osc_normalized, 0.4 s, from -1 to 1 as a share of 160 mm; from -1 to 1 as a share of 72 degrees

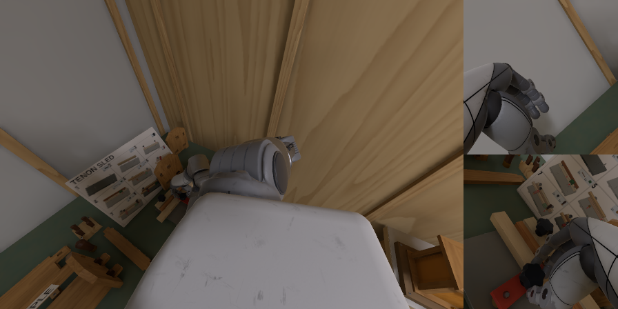R 362 -431 903, -1 0 -100, 99 13 -1, 23, tips 15 30 134, 26 73 136, 6 65 134, -11 47 60. L 692 117 1203, 33 -23 -91, -75 52 -41, 32, tips 15 -27 134, 25 -75 135, 7 -74 135, -11 -75 131. Base. Head -81 46. Camera 66 -84 1589, 11 -69 -72, -99 -16 0

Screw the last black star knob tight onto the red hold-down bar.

[-0.020, 0.003, 0.001, -0.003, 0.002, -0.458, 0.85, -0.005, -0.007, -0.001, 0.000, 0.000, 0.000, 0.000, 0.000, 0.000, 0.000, 0.000, 0.000, 0.003, 0.000, -0.002, 0.000, 0.000, 0.000, 0.39, 0.000, 0.000, 0.000, 0.000, 0.000, 0.000, 0.000, 0.000, 0.000, 0.000, 0.000, 0.000, 0.000, 0.000, 0.000, 0.000, 0.000]
